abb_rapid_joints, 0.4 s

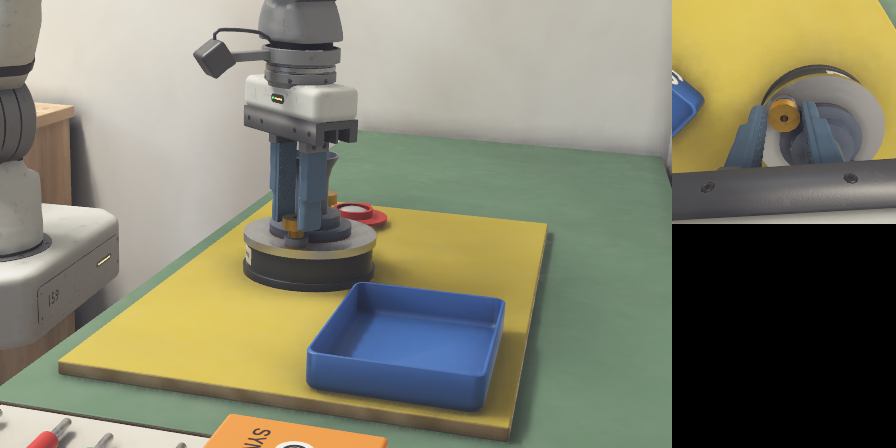R joints 28 20 101 0 59 -77, 510 -243 84, 0 0 -100, -75 66 0, 29. Torso joints 382. Camera 694 -1129 325, -16 95 -27, 98 18 4
MoveAbsJ [28.4,20.1,100.6,0.0,59.1,-77.0], vmax, fine, tool0;
g_MoveTo 29.1;
Set_torso [381.5];

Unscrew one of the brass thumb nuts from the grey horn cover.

MoveAbsJ [28.4,20.2,100.6,0.1,59.1,-90.5], vmax, fine, tool0;
g_MoveTo 0.1;
